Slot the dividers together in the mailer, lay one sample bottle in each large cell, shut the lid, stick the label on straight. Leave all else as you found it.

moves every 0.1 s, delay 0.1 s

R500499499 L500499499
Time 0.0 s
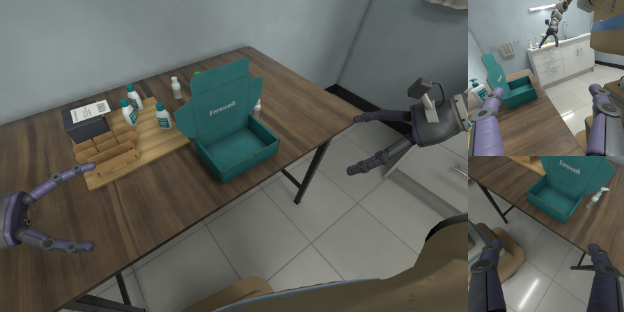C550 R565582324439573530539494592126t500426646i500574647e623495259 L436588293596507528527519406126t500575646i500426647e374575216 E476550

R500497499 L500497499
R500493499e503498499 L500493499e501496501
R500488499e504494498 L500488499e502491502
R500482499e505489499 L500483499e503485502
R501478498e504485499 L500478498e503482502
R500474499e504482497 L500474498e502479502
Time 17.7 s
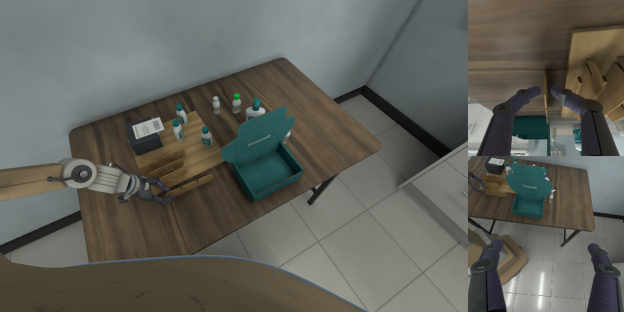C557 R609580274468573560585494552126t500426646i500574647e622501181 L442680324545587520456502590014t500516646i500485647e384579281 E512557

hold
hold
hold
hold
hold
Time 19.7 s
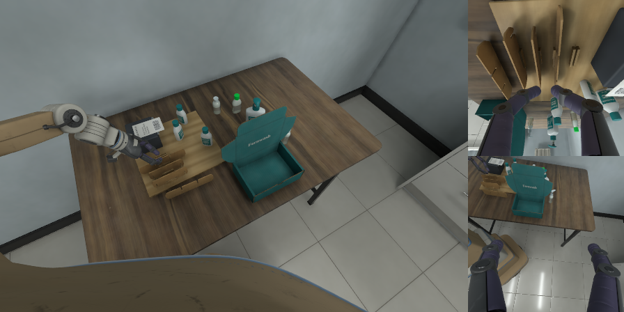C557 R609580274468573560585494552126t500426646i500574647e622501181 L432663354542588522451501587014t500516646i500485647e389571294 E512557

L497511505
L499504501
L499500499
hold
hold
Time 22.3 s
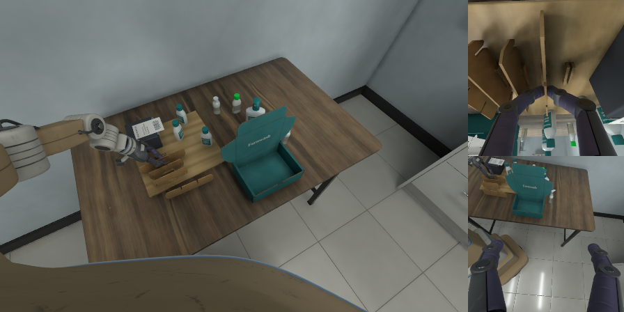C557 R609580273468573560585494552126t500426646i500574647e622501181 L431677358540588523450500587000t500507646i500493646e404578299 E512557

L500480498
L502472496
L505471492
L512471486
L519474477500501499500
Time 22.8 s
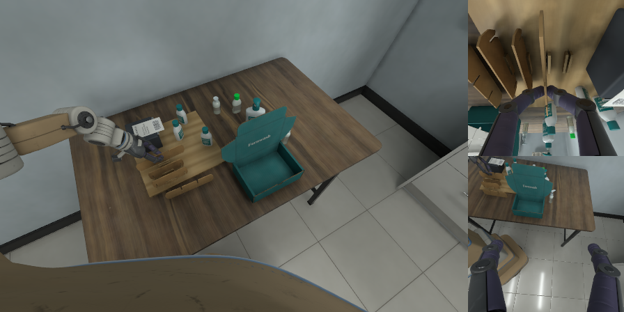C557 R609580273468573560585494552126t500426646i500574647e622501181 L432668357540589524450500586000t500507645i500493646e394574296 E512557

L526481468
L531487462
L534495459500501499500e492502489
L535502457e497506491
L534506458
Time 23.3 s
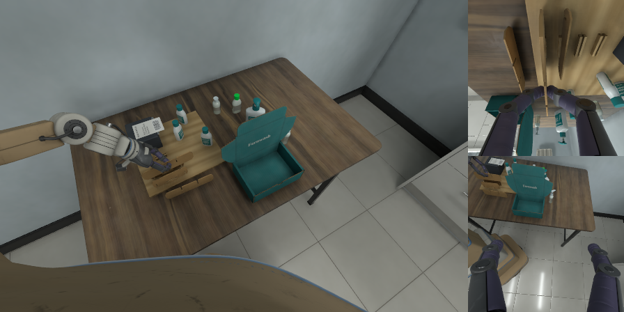C557 R609580274468573560585494552126t500426646i500574647e622501181 L445660341540588524450500587000t500507645i500493646e384572288 E512557

L535508457499501499500
L535509457
L534510460500502500500
L532513462
L530516464
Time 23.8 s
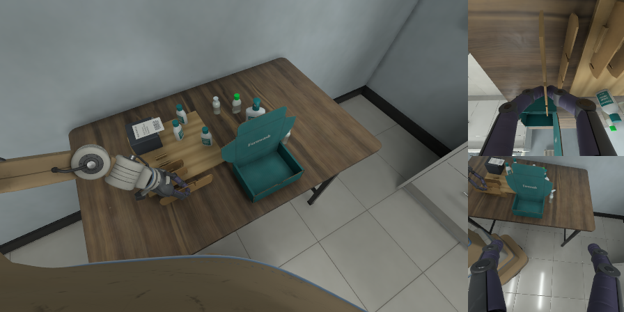C557 R609580274468573560585494552126t500426646i500574647e622501181 L463664320541588522452500588000t500507645i500493646e387579284 E512557

L521518474
L513518484
L504511493
L501504496
hold
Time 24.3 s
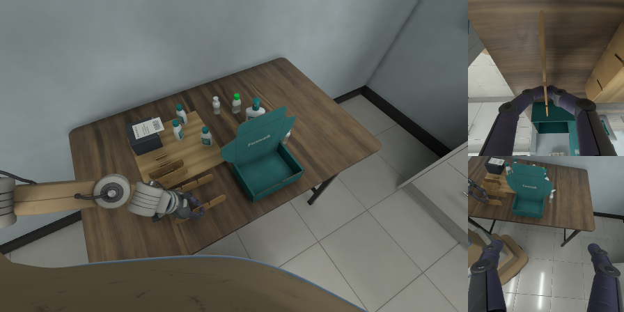C557 R609580274468573560585494552126t500426646i500574647e622501181 L473673308541588522452500588000t500507645i500493646e393588280 E512557

L499499500
L499500500
L498507500500500499500
L498514500499501499500
L498514500
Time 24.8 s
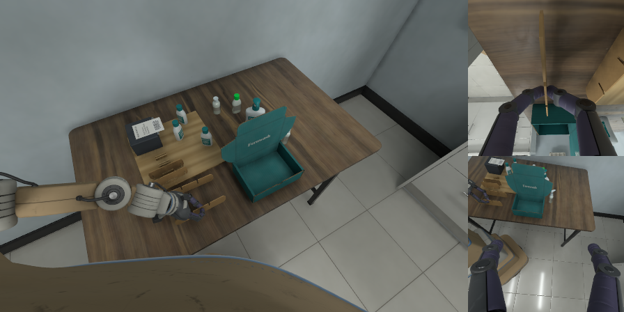C557 R609580274468573560585494552126t500426646i500574647e622501181 L473675308542588522453501588000t500507645i500493646e393588280 E512557

L498510500
hold
Lt500494497i500509496
Lt500498499i500503499
Lt500501500i500499500
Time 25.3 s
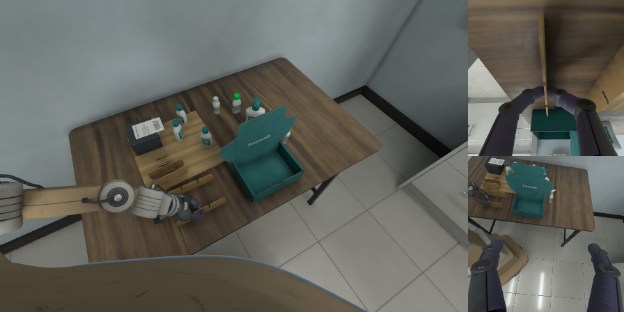C557 R609580274468573560585494552126t500426646i500574647e622501181 L472679309542588521453501588000t500507645i500493646e395590279 E512557

Lt500503500i500497500
Lt500505500i500495500
Lt500507500i500493500
Li500495500
hold
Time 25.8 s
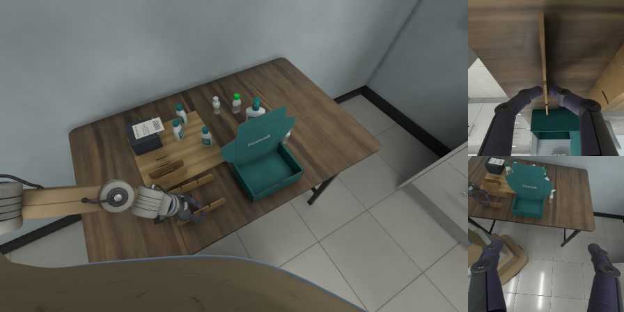C557 R609580274468573560585494552126t500426646i500574647e622501181 L472679309542588521453501588011t500514646i500486646e394590279 E512557

hold
hold
hold
hold
L499490499
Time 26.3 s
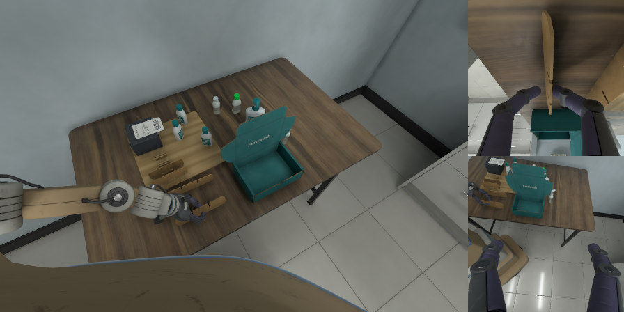C557 R609580274468573560585494552126t500426646i500574647e622501181 L472679309542588521453501588015t500516646i500485646e394590279 E512557

L499480500
L496473504
L491473510499500501500
L483475520497499505500
L476478529495499508500
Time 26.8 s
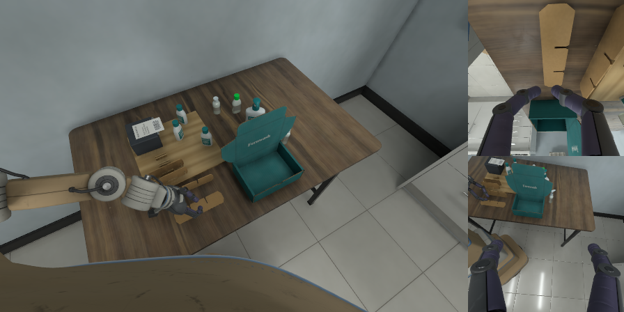C557 R609580274468573560585494552126t500426646i500574647e622501181 L470669311541589520453501588015t500516646i500485646e391586282 E512557

L470482536494499511500
L467485539493500513500
L466489539492500514500
L463491541492499515500
L464494540492499514500
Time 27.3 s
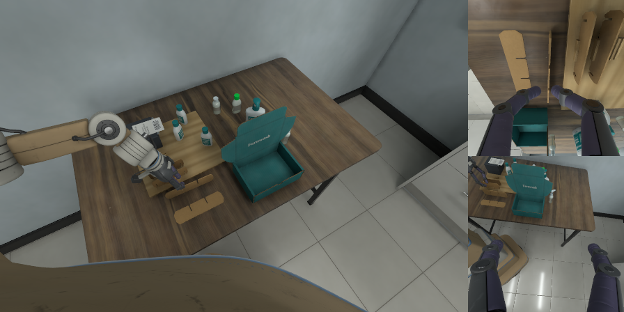C557 R609580274468573560585494552126t500426646i500574647e622501181 L454662330521597511452501588015t500516646i500485646e394577295 E512557

L464497540493499514500
L468504535494499512500
L475510528496499509500
L482515519498500506500
L489517511
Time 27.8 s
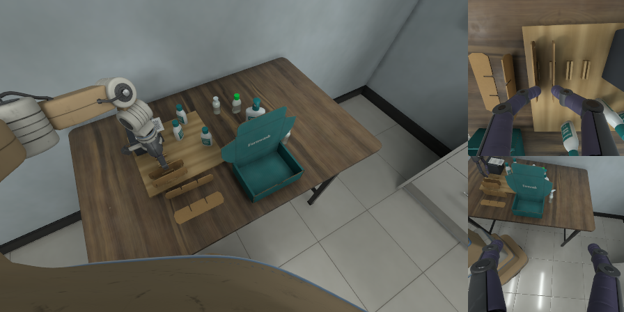C557 R609580273468573560585494552126t500426646i500574647e622501181 L438664348502600500450501586015t500516646i500485646e409571307 E512557

L495512503
hold
hold
hold
Lt500503501i500497501
Lt500517505i500483505
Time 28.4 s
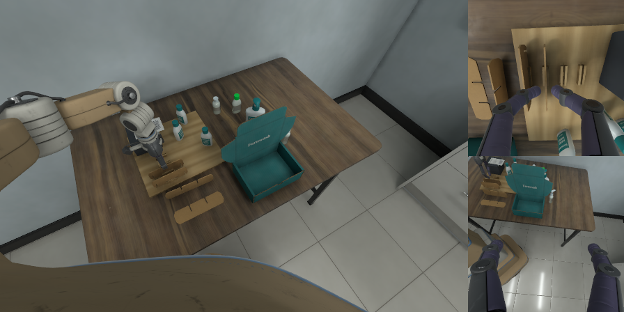C557 R609580273468573560585494552126t500426646i500574647e622501181 L436668350501600500450500587015t500516646i500485646e414572308 E512557

Lt500538505i500462505
Lt500546501i500451500
Lt500539495i500458495
Lt500522495
Lt500510497
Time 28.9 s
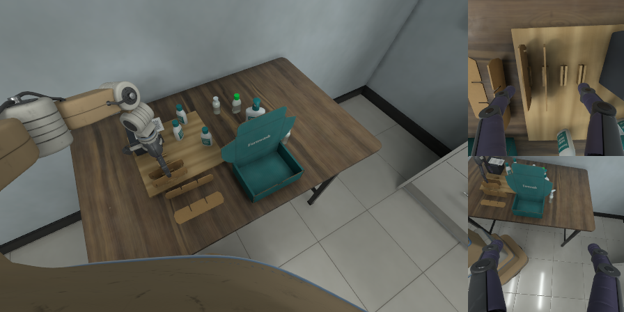C557 R609580273468573560585494552126t500426646i500574647e622501181 L436668350501600500450500587111t500565649i500437650e414572308 E512557

Lt500504499
hold
Lt500496500i500505500
L503498492t500487500i500512500
L508497484i500512500
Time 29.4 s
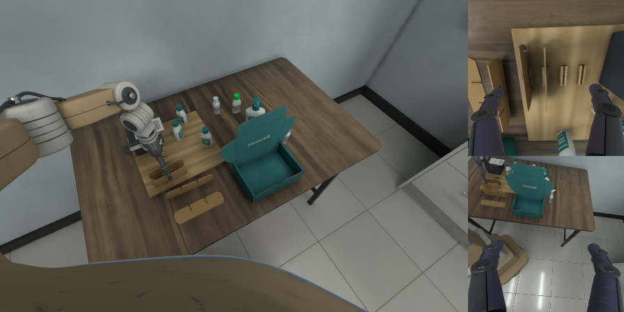C557 R609580273468573560585494552126t500426646i500574647e622501181 L436668350501600500450500587126t500574646i500428647e414572308 E512557

L510497479t500490499i500511499
L511497477t500493500i500511500
L511497477t500494500i500511500
L511498477t500495500i500512500
L512498477t500494500i500512497
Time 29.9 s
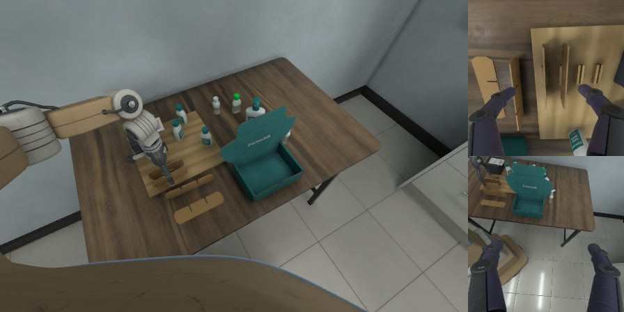C557 R609580273468573560585494552126t500426646i500574647e622501181 L441667340500600501450499587094t500557646i500447647e408574305 E512557

L512498478499500500500t500493500i500512492
L512498480t500492500i500514485
L513499481t500492498i500511487
L513500484t500492494i500503493
L512500487499500499500t500492491i500502497
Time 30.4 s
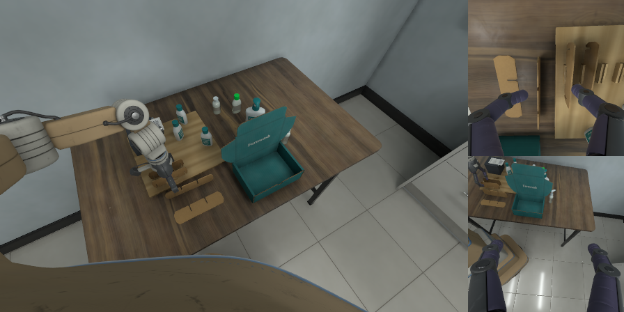C557 R609580273468573560585494552126t500426646i500574647e622501181 L448667330500600500450500587061t500546646i500468633e407577302 E512557

L512500490t500490488
L512501491499501500500t500490493i500501499
L512501491499501500500t500497501i500506498
L513501491499501499500t500502502i500501500
L513501492t500499495i500499500
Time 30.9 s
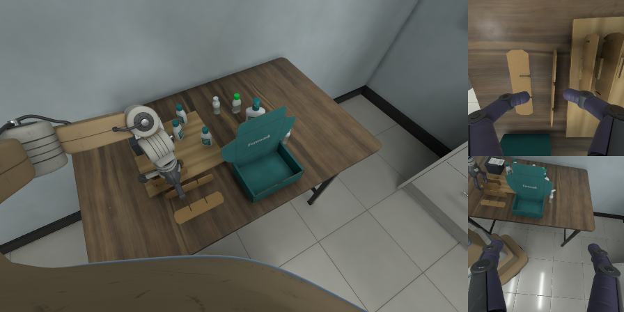C557 R609580273468573560585494552126t500426646i500574647e622501181 L454667325501600499451501587045t500532635i500471630e410579302 E512557

L513502492499501499500t500497494
L513502492t500499499i500502500e512500504
L512501492498500500500t500501501i500499501e512498506
L513501493t500500499i500501500e512497506
L513501493499500499500t500498497i500498500e511499504
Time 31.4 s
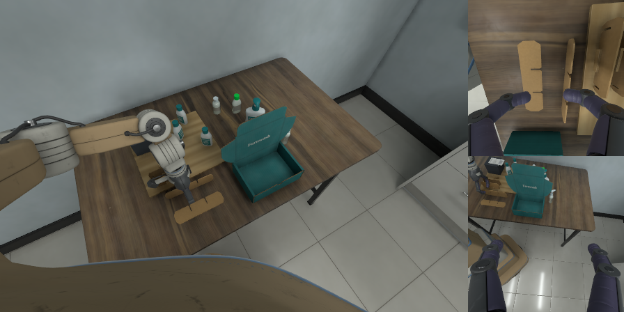C557 R609580273468573560585494552126t500426646i500574647e622501181 L462669321502600497452504588044t500532633i500472630e415580303 E512557

L513501493499501499500t500498498i500499500
L512501492
L508501494
hold
hold
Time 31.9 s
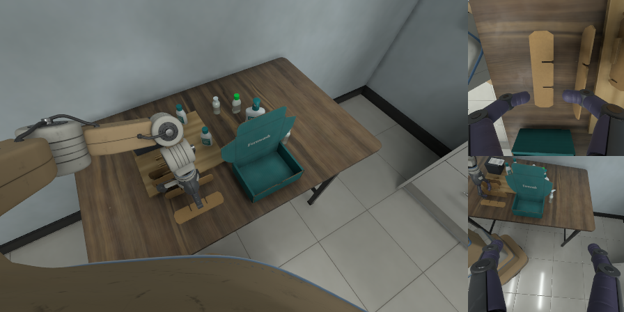C557 R609580273468573560585494552126t500426646i500574647e621501181 L468670317502600495452505588043t500531630i500470630e420580304 E512557

hold
hold
L499508499t500494500i500505500
L498517499499501499500
L498522499t500495500i500505500
L499522500499500499500t500501500i500501500
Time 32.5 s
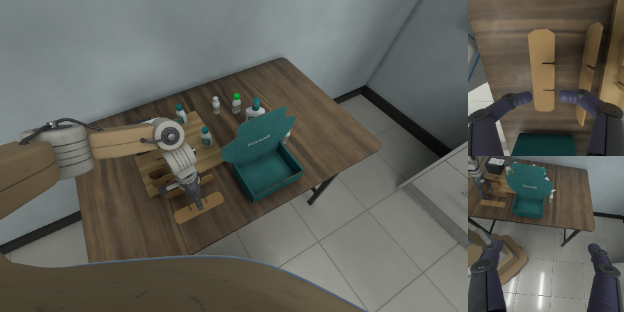C557 R609580273468573560585494552126t500426646i500574647e621501181 L468675317503600494453507588034t500525630i500474630e421582303 E512557

L499523499499500499500t500499499i500504499
L499522499499501498500t500502500i500501500
L498518500t500498499i500505499
L499513500t500499500i500501500
L499510499t500497499i500504499
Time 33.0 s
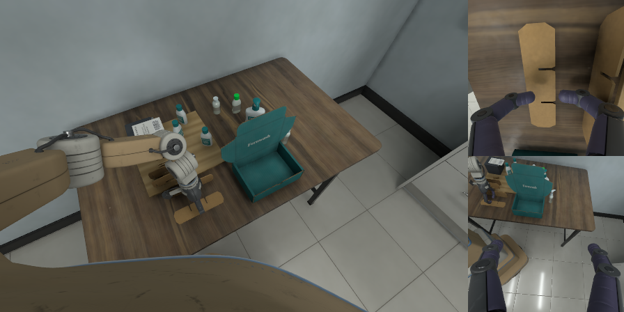C557 R609580273468573560585494552126t500426646i500574647e621501181 L468686317504600492454509588030t500525629i500478630e426585301 E512557

L499508499t500499501i500498501
L499506499i500498501
L499505499
L499503499
hold
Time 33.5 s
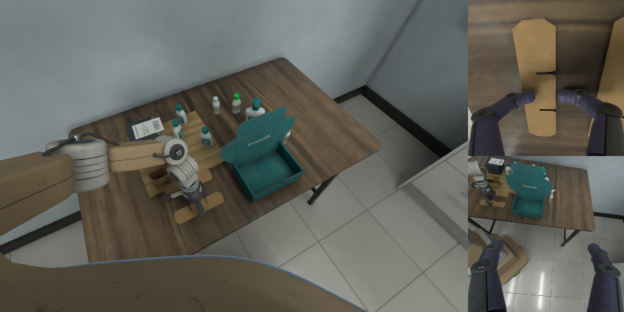C557 R609580273468573560585494552126t500426646i500574647e621501181 L468690317504600492454509588030t500524630i500477631e428587299 E512557

hold
hold
L499500499502500501500
L500502499503500502500
hold
hold
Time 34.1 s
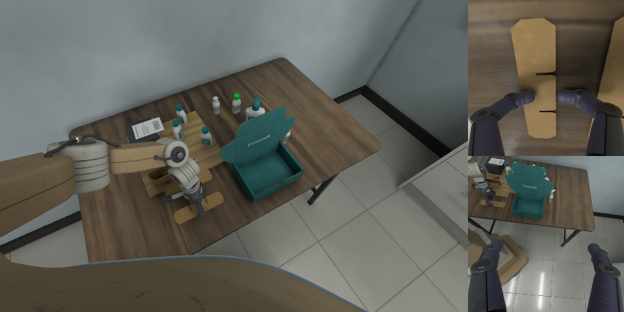C557 R609580273468573560585494552126t500426646i500574647e621501181 L468691317502600495454506589029t500523630i500477630e429587299 E512557

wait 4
Li500499502
hold
hold
hold
Li500498502
Lt500501501
hold
hold
Lt500499500i500501501
Lt500497499i500504499
Lt500496498i500506498
hold
Lt500497499i500504499
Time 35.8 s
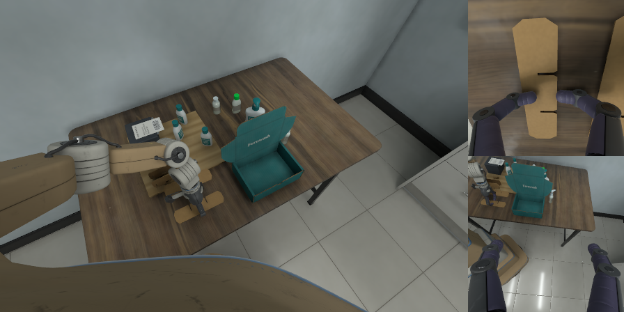C557 R609580274468573560585494552126t500426646i500574647e621501181 L468691317502600495454506589024t500521629i500481629e429587299 E512557

Lt500497500i500503500
hold
Lt500497500i500503500
hold
Li500500501
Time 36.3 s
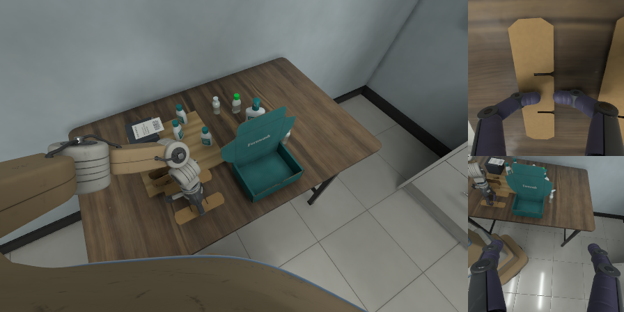C557 R609580273468573560585494552126t500426646i500574647e621501181 L468691317502600495454506589015t500517628i500486628e429588299 E512557

Lt500501500i500498501
Lt500500501i500499502
Lt500502501i500497502
Lt500503501i500495502
L499498499t500503501i500494502
L499494500i500494503
L499490501501500500500t500506501i500490502
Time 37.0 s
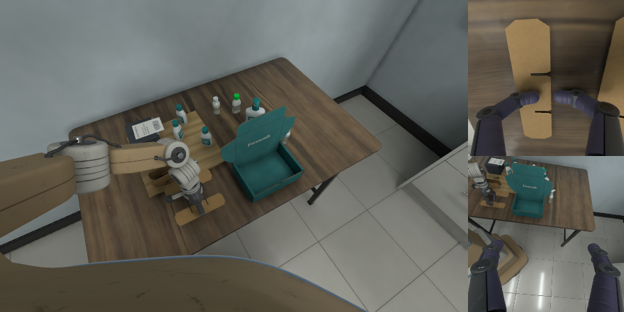C557 R609580274468573560585494552126t500426646i500574647e621501181 L468691317502600495454506588020t500519630i500482630e429587299 E512557

L503491501t500514502i500483504
L506495501501500500500t500514504i500486503
L509497501501500500500t500510503
L509498501501500501500i500497500
L510498501501500501500
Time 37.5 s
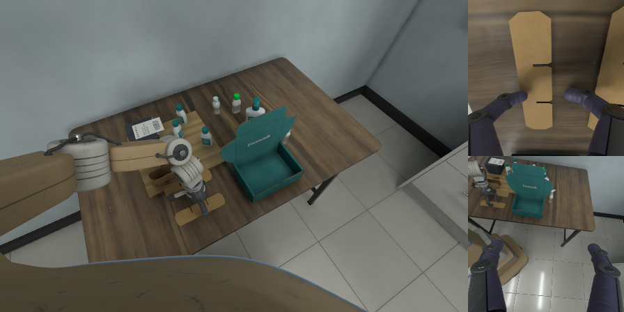C557 R609580273468573560585494552126t500426646i500574647e621501181 L471688318502600496454504589052t500535634i500466634e429587300 E512557

L509499501502500501500
L509499500
L509499500501500500500
L509498501501500500500
L508498501502500501500
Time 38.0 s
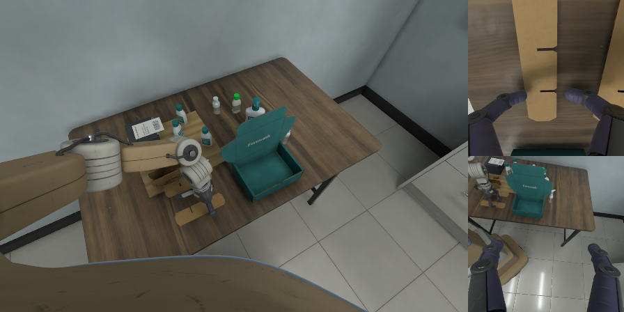C557 R609580273468573560585494552126t500426646i500574647e621501181 L476688319501600498454502589053t500535634i500465634e435587300 E512557

L509498500
L508498500
L505499500501500500500
hold
L499499499
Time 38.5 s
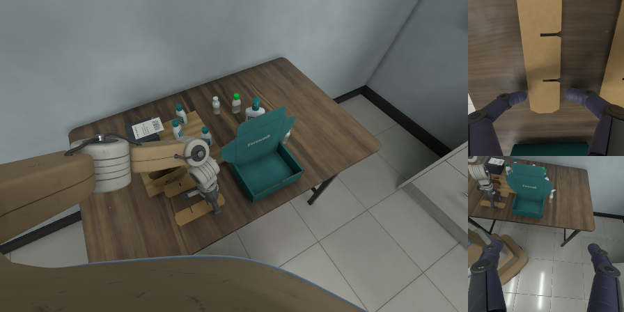C557 R609580273468573560585494552126t500426646i500574647e621501181 L480688319500600501454499589053t500535634i500465634e439587299 E512557

hold
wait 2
L499501499
L499504498
L500505497499500500500
L500504498t500497497i500503497
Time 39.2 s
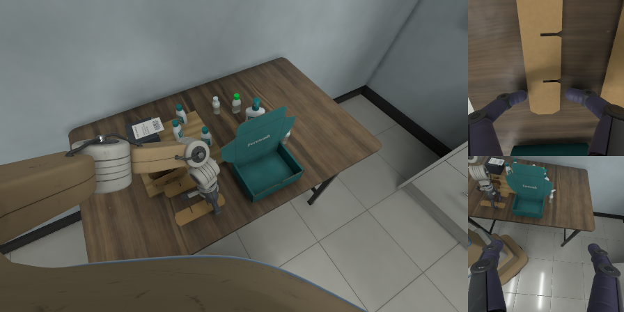C557 R609580273468573560585494552126t500426646i500574647e621501181 L480689319500600501454499589053t500535634i500465634e440587299 E512557

L500504499t500498499i500503500
L499503499t500496498i500506499
L499501499500500499500t500500499i500501500
Lt500499501i500503499
Lt500499500i500504498
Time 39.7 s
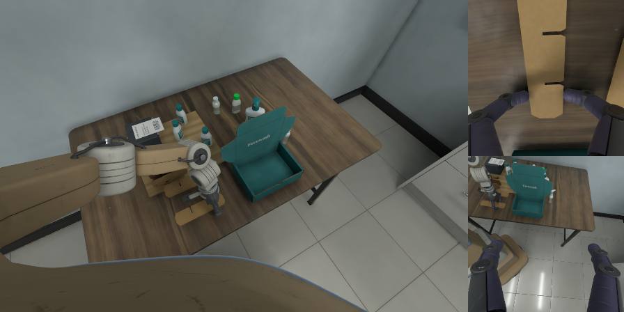C557 R609580274468573560585494552126t500426646i500574647e621501181 L481691319500600500454500589046t500532631i500469632e442587298 E512557

Lt500498500
Lt500497498i500505498
hold
Lt500497498
hold
L499497499
L499494499
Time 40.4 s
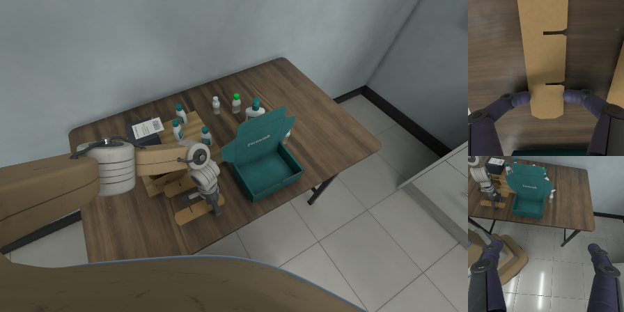C557 R609580274468573560585494552126t500426646i500574647e621501181 L480691319500600500454501589043t500531630i500472630e442587298 E512557

L499490499t500495499i500506498
L498489499
L499489499
L499489499
L499491500
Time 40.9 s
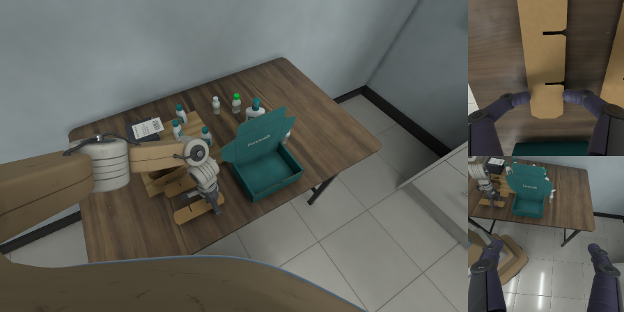C557 R609580273468573560585494552126t500426646i500574647e621501181 L480687319500600500454500589043t500531630i500471631e439587299 E512557

hold
hold
hold
L496489499501505500500
L491479499503511499500
L481473499504516499500
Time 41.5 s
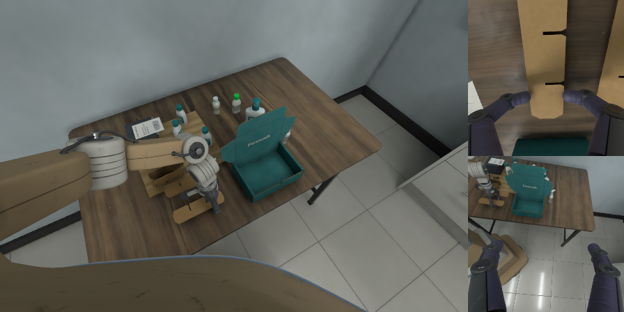C557 R609580273468573560585494552126t500426646i500574647e621501181 L480684319500600500456500590043t500531630i500471631e436586300 E512557

L474475497504518499500
L471478498504520498500
L469482498505521498500
L469486498505521499500
L470489498505521499500
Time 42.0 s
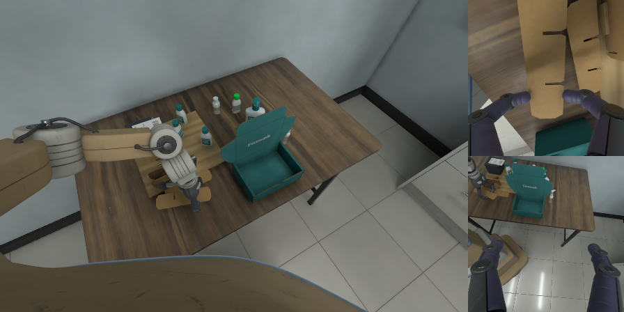C557 R609580273468573560585494552126t500426646i500574647e621501181 L468672319505600508487493599043t500531630i500471631e416580303 E512557

L469490499505521498500
L470492499504520498500
L470494499505521498500
L470496499505521498500
L469498499505521498500
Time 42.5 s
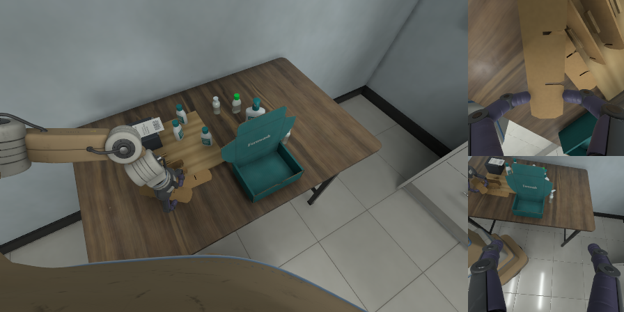C557 R609580273468573560585494552126t500426646i500574647e622501181 L453668319511598514524484596043t500531630i500471631e397573299 E512557

L469499500505521498500
L468501499505521498500
L468503499505521498500
L468507500506521498500
L468511501506521498500
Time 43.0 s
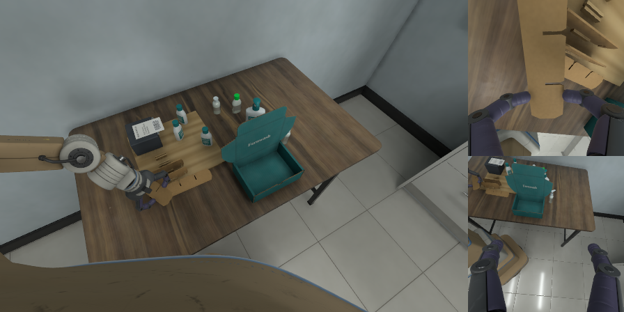C557 R609580274468573560585494552126t500426646i500574647e622501181 L438668319520597516556475579043t500531630i500471631e382566291 E512557

L471517500505520499500
L475522501505520499500
L483524501505517499500
L491524500504513498500
L497515499502507499500
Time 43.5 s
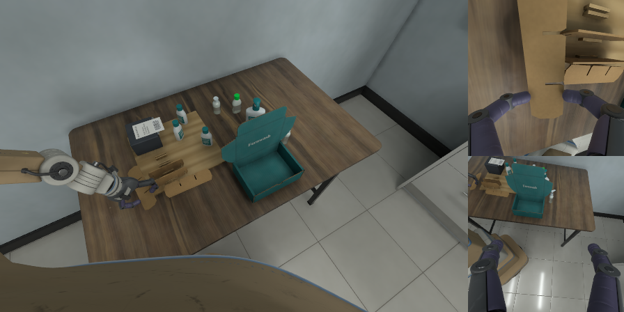C557 R609580274468573560585494552126t500426646i500574647e622501181 L425678320528595516579468552043t500531630i500471631e379567287 E512557

L499504499501503500500
hold
hold
L500506499t500494499i500508498
L500512498500499501500t500493498i500510497
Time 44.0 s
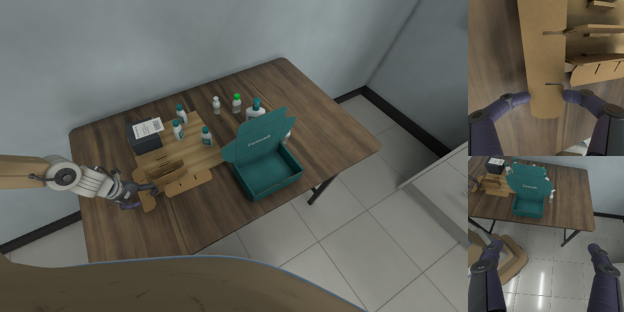C557 R609580274468573560585494552126t500426646i500574647e622501181 L424682320530594516582466546043t500531630i500471631e381570287 E512557

L500512498
L500509499
L499507499
L500505498t500495498i500508497
L500501499t500498499i500503499
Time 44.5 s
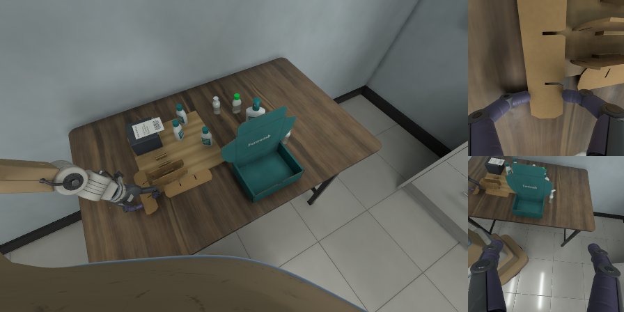C557 R609580274468573560585494552126t500426646i500574647e622501181 L424688319529594516582467547043t500530631i500471631e384573287 E512557

L501499500t500501500i500499500
L501497501t500504500i500497500
L501496500t500506502i500494503
L500496500t500504502i500496502
L500497499
